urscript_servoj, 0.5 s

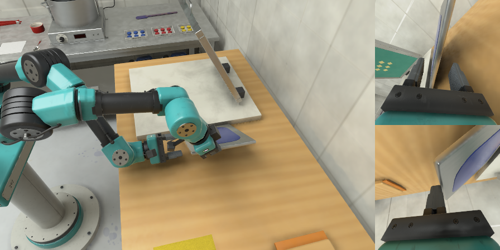R joints -6 59 43 -20 49 2, 917 -244 167, 51 9 -86, -13 99 3, 0. L joints -34 73 68 47 -64 76, 804 -150 84, 99 13 0, 8 -55 -83, 55. Camera 798 -705 784, 5 68 -73, 100 -8 0
servoj([-0.0997, 1.0350, 0.7554, -0.3446, 0.8539, 0.0384]) # right
rq_move(255) # right
servoj([-0.5855, 1.2692, 1.1856, 0.8146, -1.1115, 1.3318]) # left
rq_move(106) # left

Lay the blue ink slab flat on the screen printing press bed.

servoj([-0.1048, 1.0415, 0.7502, -0.3254, 0.8519, 0.0399]) # right
rq_move(254) # right
servoj([-0.5284, 1.3527, 0.9336, 0.8303, -0.9676, 1.2201]) # left
rq_move(160) # left
